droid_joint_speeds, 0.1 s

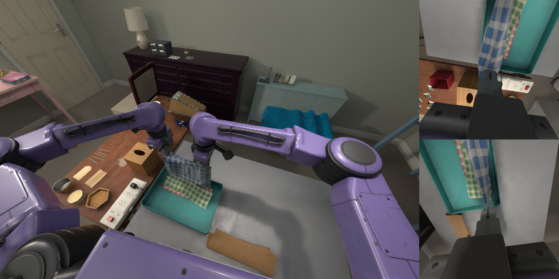R joints 96 3 88 89 -50 -107 38, 408 103 246, 0 0 -100, 99 -13 0, 3. L joints 109 72 72 121 -52 -105 -16, 432 286 237, 1 0 -100, -99 13 -1, 2. Torso joints 776. Base. Camera 126 19 730, 64 15 -75, 23 -97 0

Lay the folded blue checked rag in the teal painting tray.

[-0.03, -0.01, -0.05, 0.09, -0.07, 0.09, 0.05, 0.97, -0.03, 0.11, -0.05, 0.13, -0.11, 0.06, 0.00, 0.97, 0.000, 0.000, 0.000, 0.00]
